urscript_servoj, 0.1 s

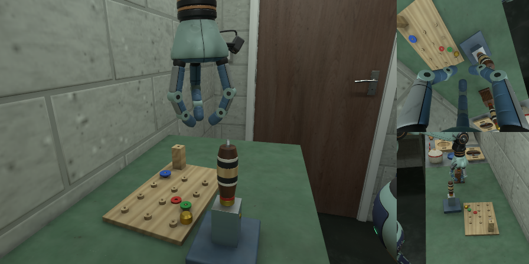R joints -41 16 96 -5 64 -92, 361 309 1092, -1 -1 -100, -70 71 0, 26, tips 0 -21 147, 18 11 146, -18 10 146. Torso joints 285. Base. Camera 133 633 1190, 56 -77 -30, -82 -58 -2
servoj([-0.7170, 0.2749, 1.6698, -0.0895, 1.1191, -1.5995])
rq_move(208)
set_thumb([0.000, -0.021, 0.147])
set_index([0.018, 0.011, 0.146])
set_middle([-0.018, 0.010, 0.146])
set_torso([0.285])
set_base([0.000, 0.000, 0.0000])

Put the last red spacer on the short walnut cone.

servoj([-0.6567, 0.3519, 1.6468, -0.0980, 1.0586, -1.7383])
rq_move(206)
set_middle([-0.019, 0.010, 0.147])
